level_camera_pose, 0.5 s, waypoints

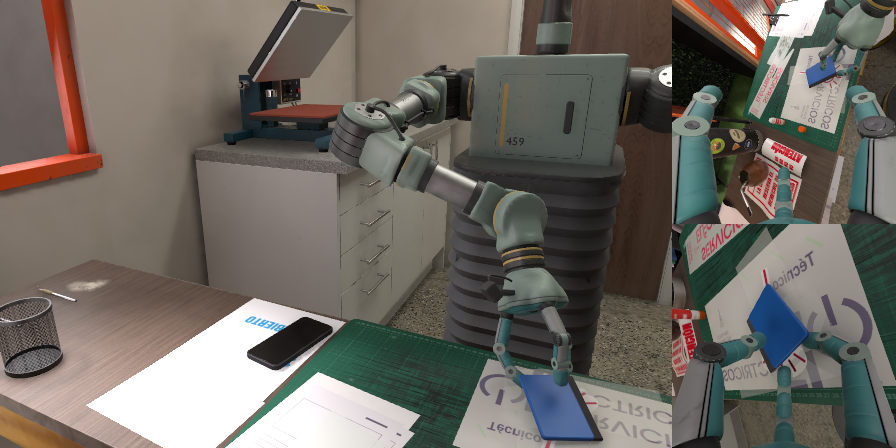R 287 426 592, 7 79 -60, -9 61 79, 47, tips 0 -32 147, 27 16 147, -27 16 146. L 490 183 516, -68 68 -28, -24 15 96, 142, tips 0 82 147, 71 -41 147, -71 -41 147. Camera 460, -1 32 95, 100 2 0
R572606398507579440491561579047t500500500i500500500m500500500 L622546379432568472476515596142t500500500i500500500m500500500

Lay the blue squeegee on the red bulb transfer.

R572605400506586450490550586064t500491500i508504500m492504500 L623546379432568472476515596142
